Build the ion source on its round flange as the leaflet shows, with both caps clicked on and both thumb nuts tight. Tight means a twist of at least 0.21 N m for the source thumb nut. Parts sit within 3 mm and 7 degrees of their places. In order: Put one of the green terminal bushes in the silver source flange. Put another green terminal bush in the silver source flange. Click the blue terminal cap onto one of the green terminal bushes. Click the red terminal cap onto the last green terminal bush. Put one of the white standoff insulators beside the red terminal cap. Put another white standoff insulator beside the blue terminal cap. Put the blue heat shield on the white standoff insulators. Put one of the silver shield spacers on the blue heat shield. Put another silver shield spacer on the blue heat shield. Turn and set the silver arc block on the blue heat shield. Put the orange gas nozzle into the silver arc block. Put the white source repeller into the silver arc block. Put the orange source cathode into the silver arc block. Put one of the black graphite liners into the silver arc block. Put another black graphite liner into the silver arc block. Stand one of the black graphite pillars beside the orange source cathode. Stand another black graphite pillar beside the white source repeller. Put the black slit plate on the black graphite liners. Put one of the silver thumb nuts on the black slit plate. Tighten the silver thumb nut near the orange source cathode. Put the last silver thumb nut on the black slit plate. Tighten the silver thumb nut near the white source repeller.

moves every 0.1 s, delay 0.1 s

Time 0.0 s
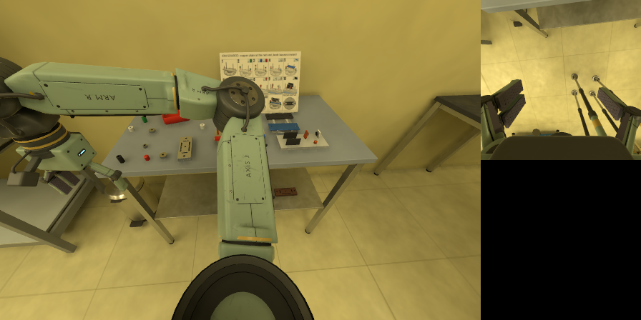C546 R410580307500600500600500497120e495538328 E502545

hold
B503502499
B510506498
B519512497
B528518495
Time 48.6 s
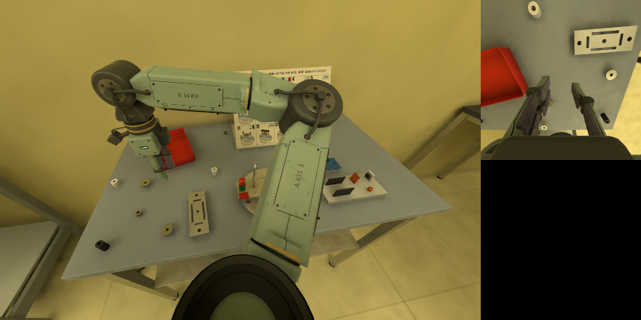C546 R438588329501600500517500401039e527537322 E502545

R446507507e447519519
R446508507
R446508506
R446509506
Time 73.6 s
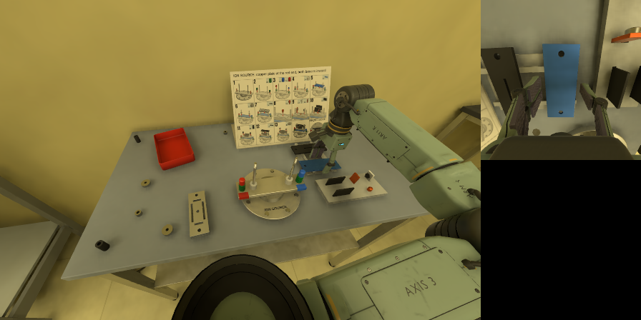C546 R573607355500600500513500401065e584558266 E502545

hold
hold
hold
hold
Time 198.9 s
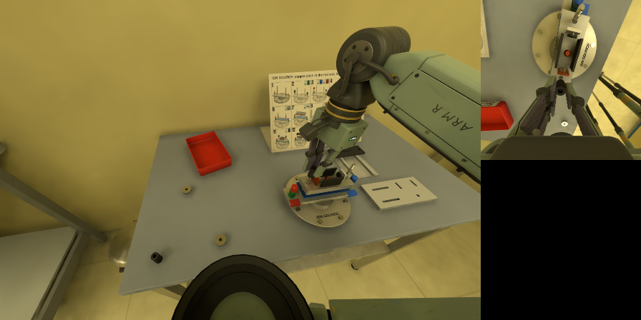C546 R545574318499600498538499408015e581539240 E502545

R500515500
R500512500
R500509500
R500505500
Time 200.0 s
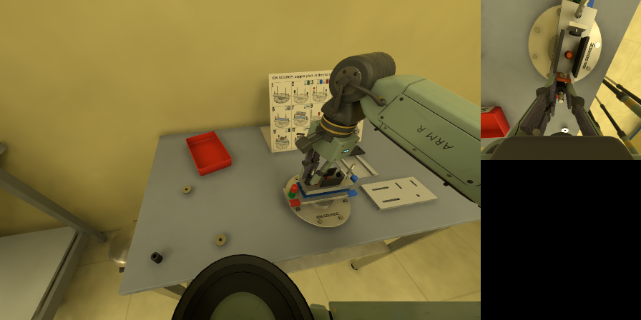C546 R545581318499600498538499408015e583543239 E502545

hold
hold
hold
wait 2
R500495500
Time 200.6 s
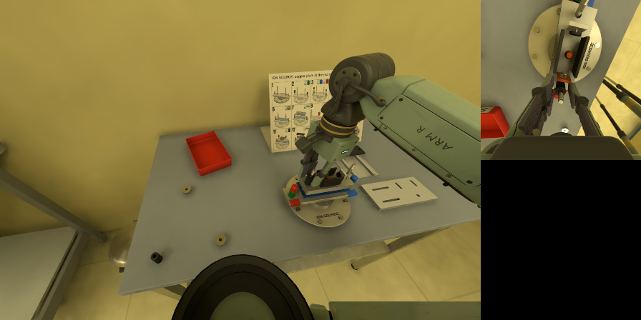C546 R545581318498600498538499408026e583543239 E502545

R500489500
R500481500501500499500
R500475501
R500475500501500499500e494486500
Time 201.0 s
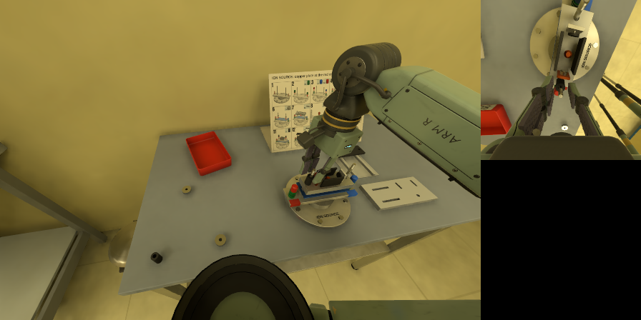C546 R545577318499600499538499408026e582541239 E502545

R500479500e495487499
R500485500
R500491500
R501496500
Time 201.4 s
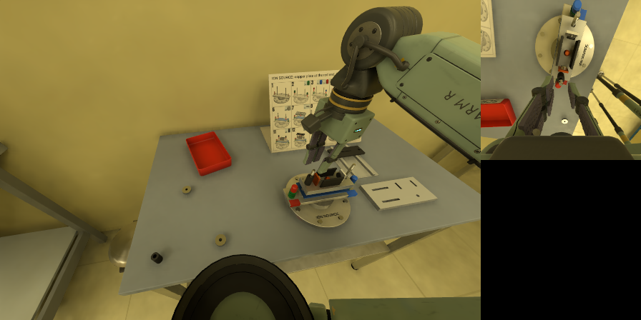C546 R545568318500600500538500408026e580536240 E502545

hold
hold
hold
Re502505503
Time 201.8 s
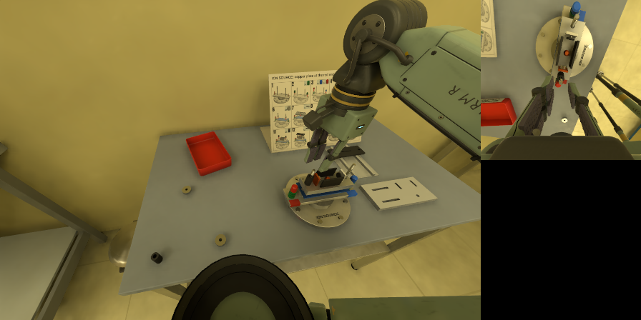C546 R545567318500600500538500408026e580536240 E502545

Re507515509
Re509521515
Re507517512
hold
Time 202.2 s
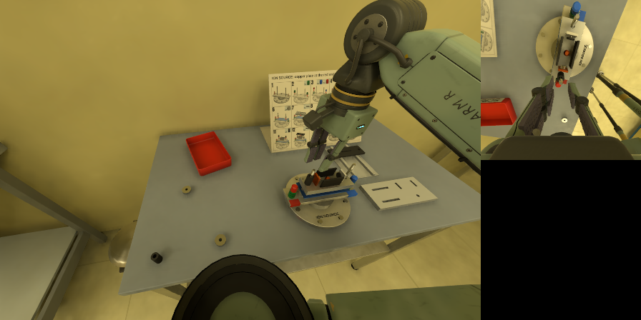C546 R545566318500600500538500408026e582541243 E502545

hold
B500499499
B499495495
B498487486
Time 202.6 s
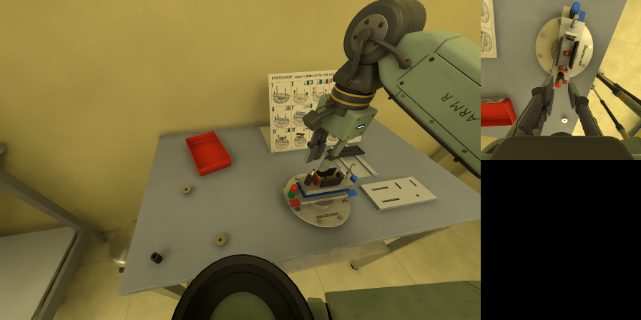C546 R545566318500600500538500408026e583543245 E502545

R501500500 B496478476
B494471468
B493467464
B493466463
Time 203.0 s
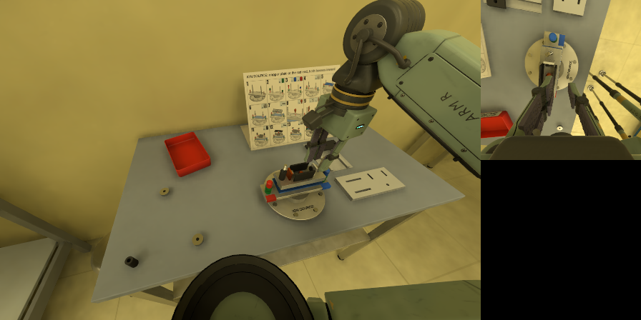C546 R545567318500600500538500408026e580543246 E502545

B494465462
B494469466
B495475472
B497483481
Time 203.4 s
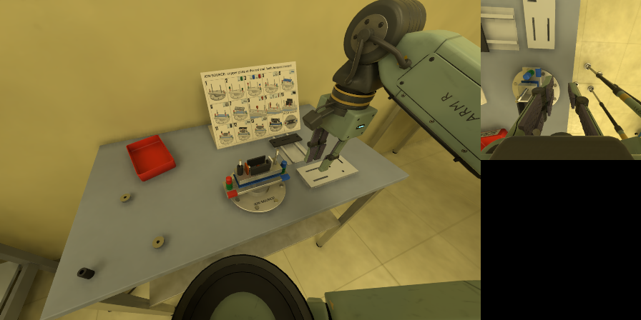C546 R545567318500600500538500408026e580543246 E502545

B499492491
hold
hold
hold
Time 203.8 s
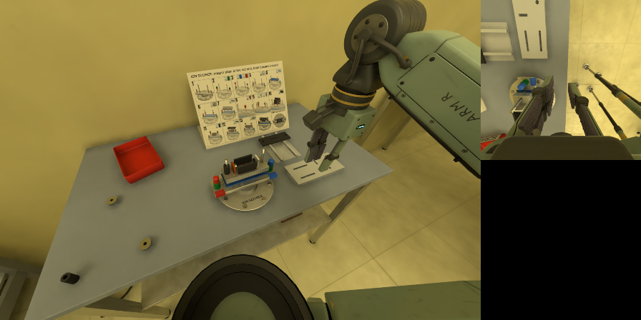C546 R545566318500600500538500408026e583543245 E502545

hold
hold
E512500
E538499
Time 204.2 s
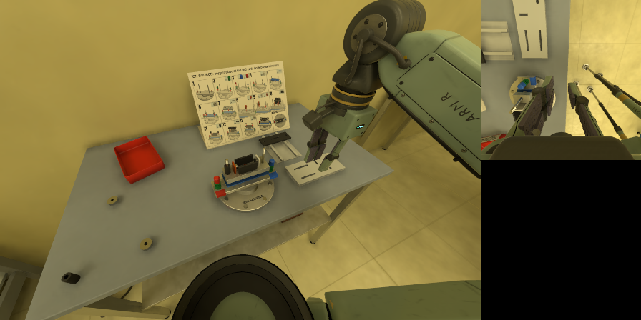C546 R545566318500600500538500408026e583543245 E502545

E571499
E595499
E601499
E586499
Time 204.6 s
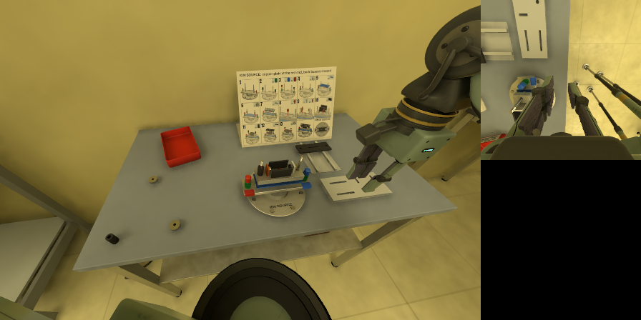C546 R570567300500600500509500400026e584543219 E519545

E555499
hold
hold
hold
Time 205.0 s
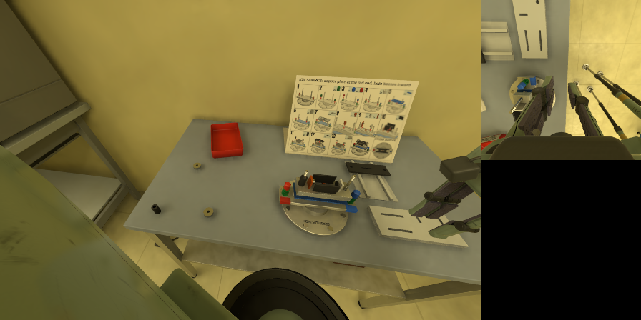C545 R585567280500600500485500401026e580543198 E533545

hold
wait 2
R497492501e493487499
R492485502500500500509e487476498
R475488505e492483501
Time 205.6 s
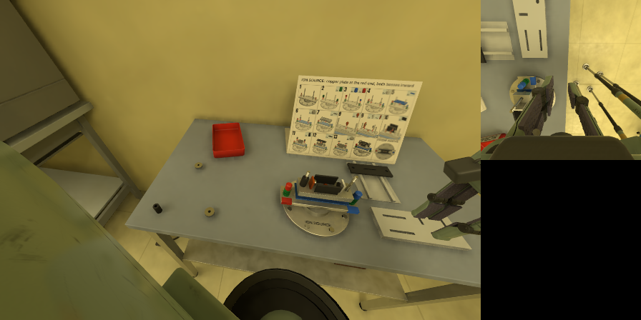C545 R585565280500600500485500401026e578541197 E533545

R458496509500501500500e500492506
R450504510e505498509
R450509510500501501500e508501512
R449511510500501501500e510501517
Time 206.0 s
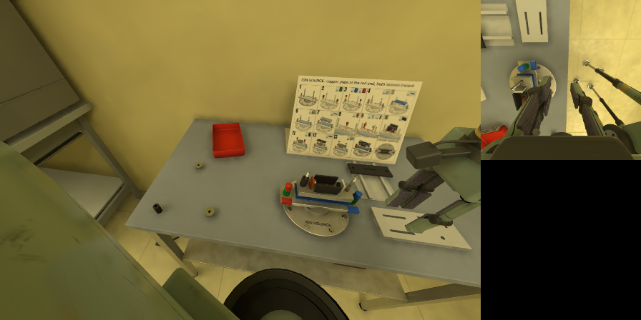C545 R569563283500600499484500401035e577535200 E533545

R449511511500501501500e510498520
R448511511500501501500e510496525
R448511510500501501500e511495531
R450511510500501501500e513496538
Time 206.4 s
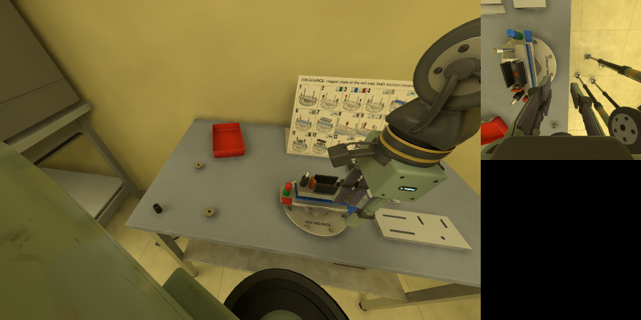C545 R547568288501600499482500402035e581534209 E533545

R450511511500502501500e509491541
R448511511e508492549
R448511510e509498560
R448511511501501501500e506501570
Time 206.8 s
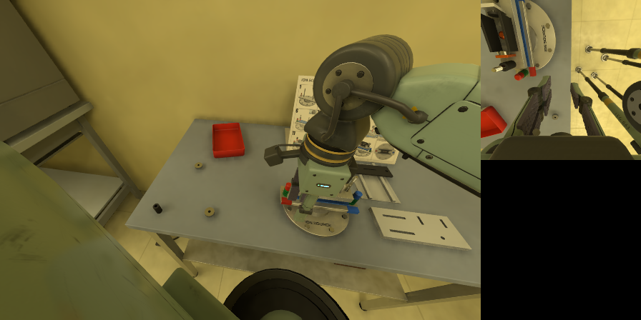C545 R525572292501600499480499402035e584530227 E533545

R449511511e499501574
R447511511500501501500e491500578
R448511511500501501500e483503579
R449511511e476506577
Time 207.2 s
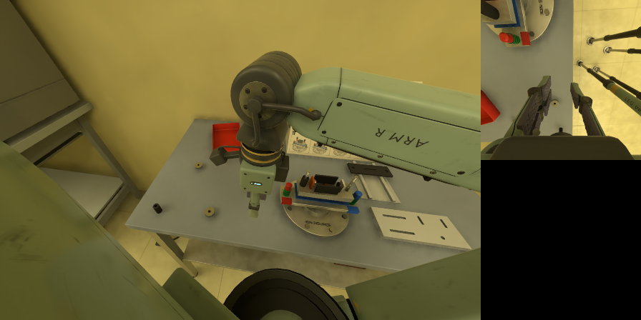C545 R503577297501600500479500402035e583529259 E533545

R448511511500501502500e468510576
R449510510e462513571
R449511510501501501500e456517568
R448511511e450519563
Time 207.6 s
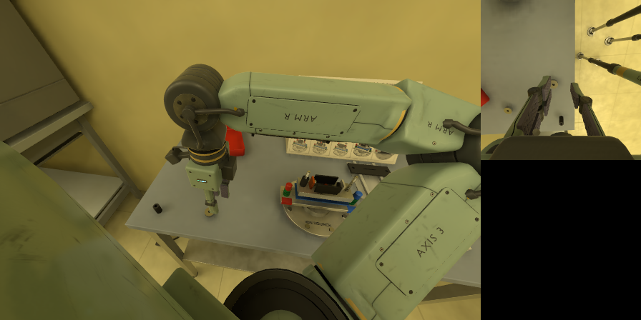C545 R481582301500600499478499402035e570532291 E533545

R447511511501501501500e448512550
R449511511500502501500e448512540
R448511511e448509533
R448513511501501501500e449504525
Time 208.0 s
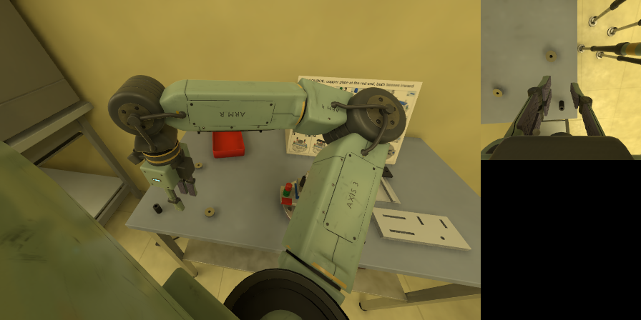C545 R459586306501600499476500403035e548537314 E533545

R452514510e452508521
R461517508501501501500e460519520
R472520506e472518514
R484516504
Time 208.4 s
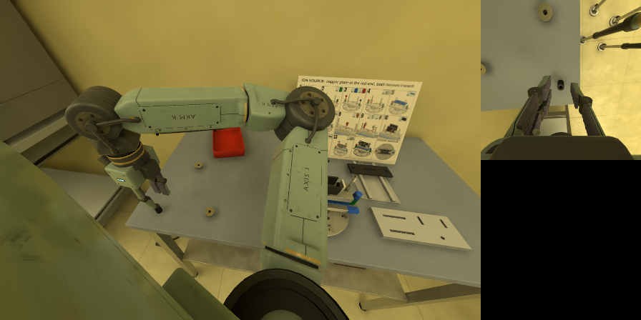C545 R438592310501600500475500403035e527542324 E533545

R494509502
R499504500
R500502500
hold
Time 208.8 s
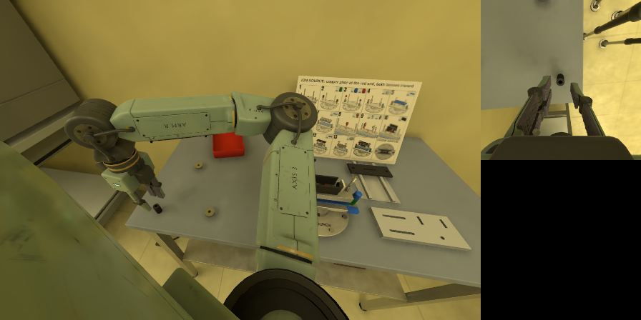C545 R434597310500600500475500403035e523545326 E533545

hold
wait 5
R499500501
hold
hold
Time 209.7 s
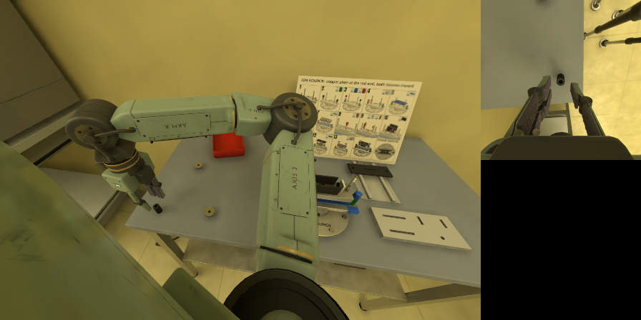C545 R434597311500600500474500403035e523545326 E533545

hold
R500506500
R500512500
R500516500
R500518500
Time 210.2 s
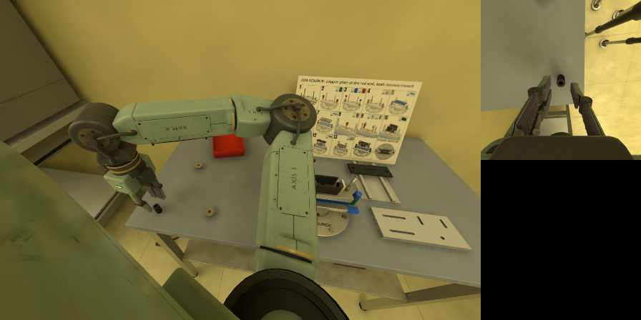C545 R434600311500600500474500403035e523546326 E533545

R500515500
R499510500
R500505500
hold
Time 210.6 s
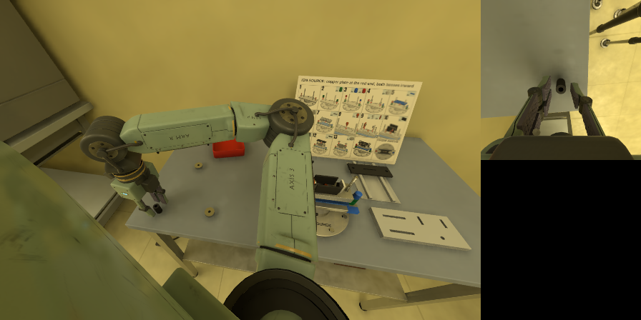C545 R434606311500600500474500403035e523549327 E533545

hold
R500500500500500500477
hold
hold
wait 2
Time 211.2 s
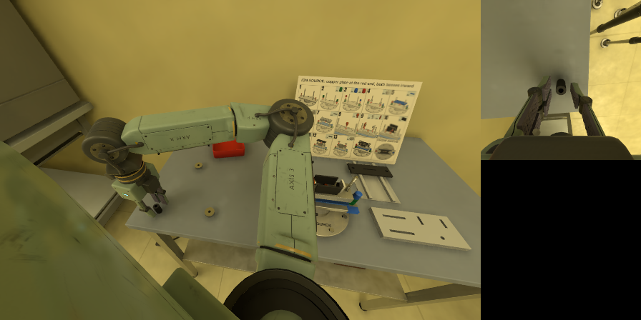C545 R434607311500600500474500403034e523549327 E533545

hold
hold
hold
hold
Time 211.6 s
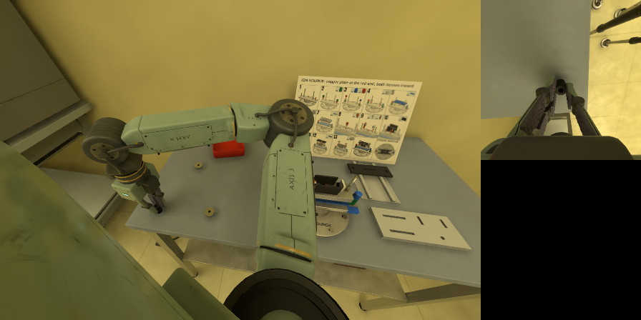C545 R434607311500600500474500403016e523549327 E533545

hold
R500500500500500500495
hold
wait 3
R501492500
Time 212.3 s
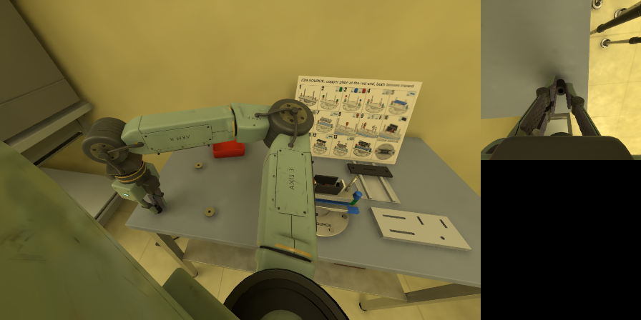C545 R434607311500600500474500403015e523549327 E533545

R506482500
R520476500
R535474500499501500500
R545476501
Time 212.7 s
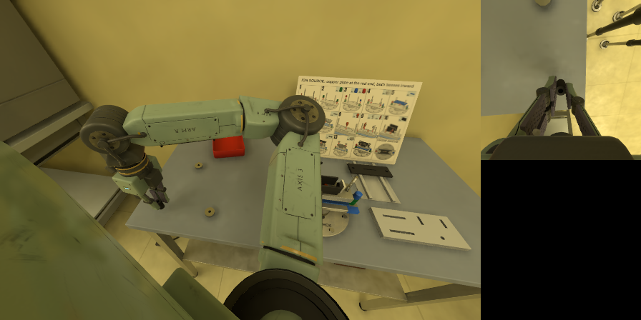C545 R440599311499600501474500403015e527546325 E533545

R547480501500501499500e544501483
R549482501
R550482501499501499500
R549483501499501499500
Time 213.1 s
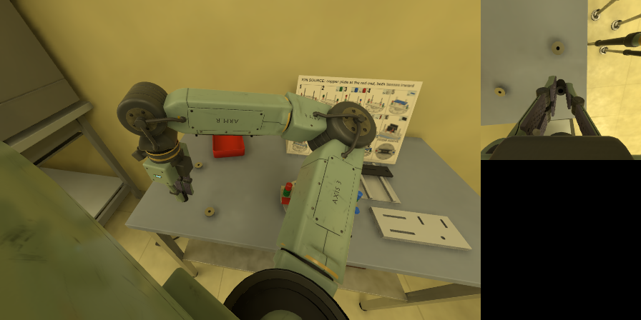C545 R461589311499600501473500404015e547546318 E533545

R549483501500501499500e544494465
R549483501500501499500e541492461
R550482500e540492456
R549482501499501499500e536491453
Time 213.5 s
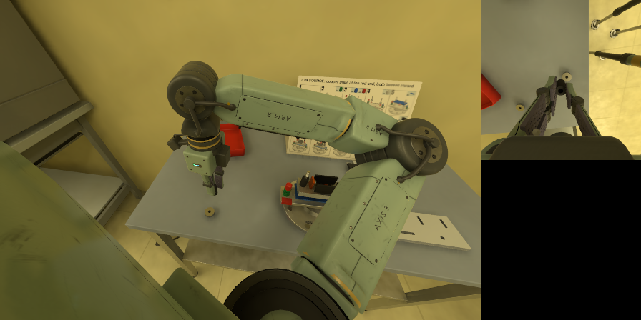C545 R482582312499600501471500404015e567545303 E533545

R549482501499502499500e533487447
R548482501e527494452
R549482501500501499500e523494451
R549482501500501499500e519491447
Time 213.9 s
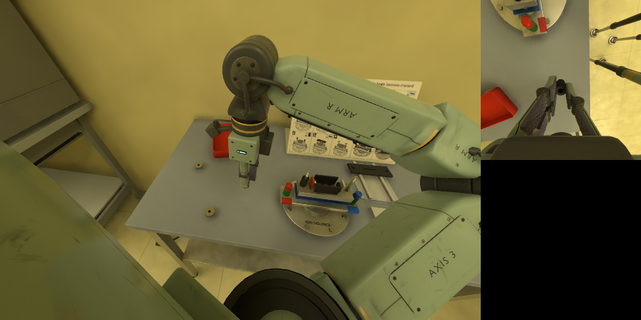C545 R503574312499600500470500405015e582542282 E533545

R549482501e514492450
R550483501500501500500e511496454
R549485502e507494457
R551486501500502499500e503491456
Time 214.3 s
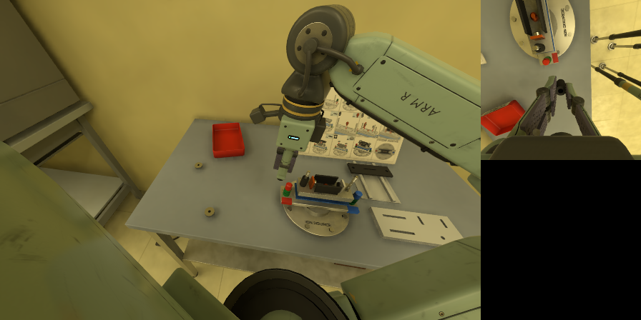C545 R525566312499600500468500405015e589540260 E533545

R551489501e501494463
R552492501500501499500e499495465
R552495502500501499500e499497470
R551497502e497494473
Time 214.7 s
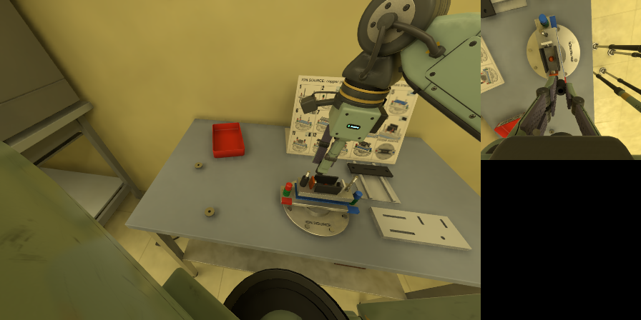C545 R548562312499600500466499406015e589537243 E533545

R549499501500501499500e498498479
R542506501e499502484
R531512501501501499500e497498485
R516511501e497496489
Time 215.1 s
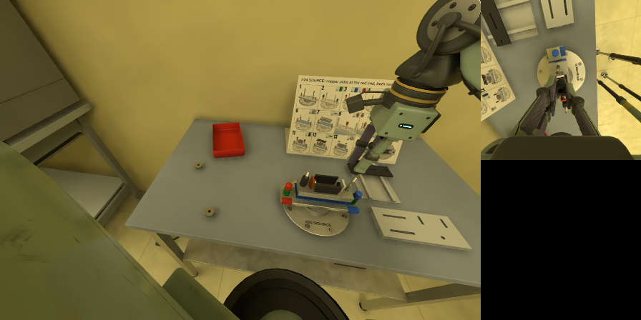C545 R567563313499600499465499406015e589537233 E533545

R505508501
hold
hold
hold
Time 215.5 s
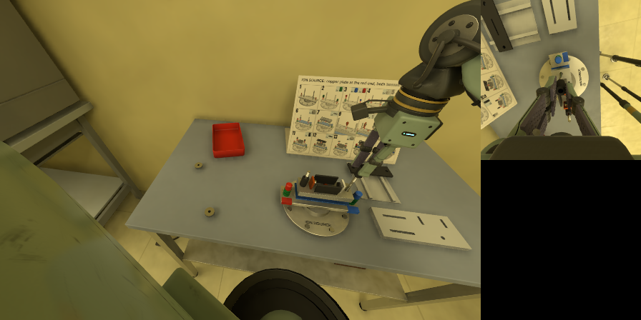C545 R570566313500600500465500407015e588536230 E533545

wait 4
R500501500
R500502500
R500504500
R500506500
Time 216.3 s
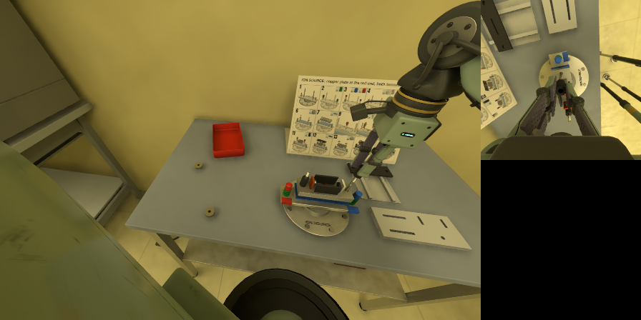C545 R570566313500600500465500406015e588537230 E533545

R500508500
R500509500
R500508500
R500506500
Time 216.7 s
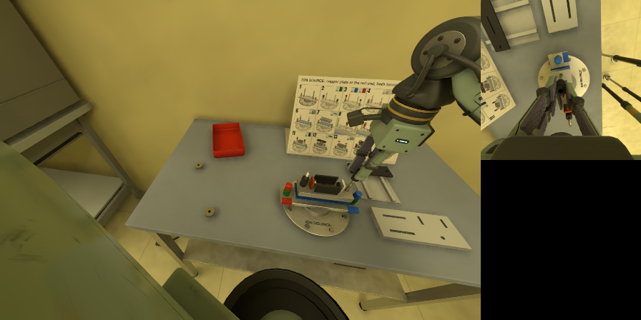C545 R570570313500600500465500406015e589538230 E533545

R500506500
R500505500
R500503500
hold
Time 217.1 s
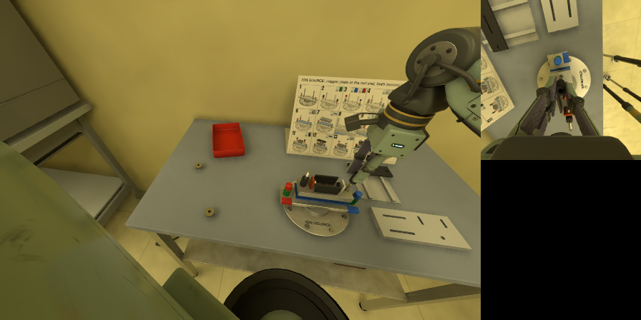C545 R570572313500600500465500406015e589539229 E533545

hold
R500508500
R500516500
R500518500
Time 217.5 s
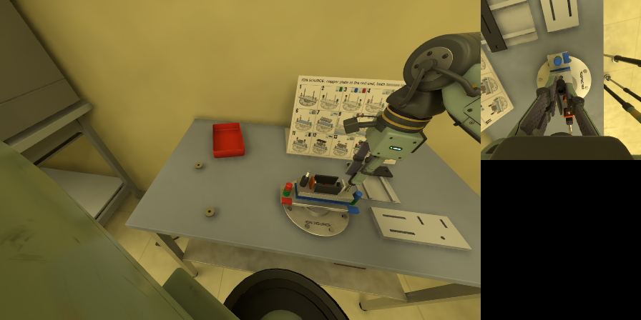C545 R570575313500600500465500407015e590540229 E533545

R500514500
R500512500
R500509500
R500505500
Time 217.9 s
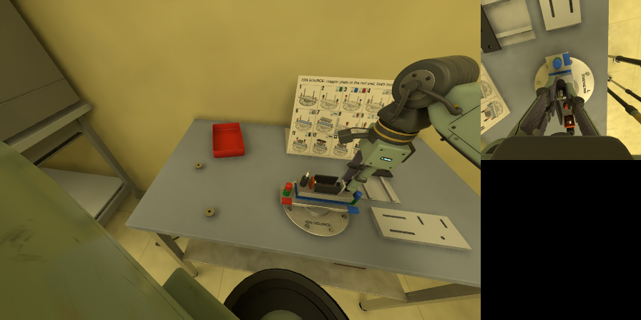C545 R570581313500600500465500406015e591544228 E533545

hold
hold
R500500500500500500511
hold
hold
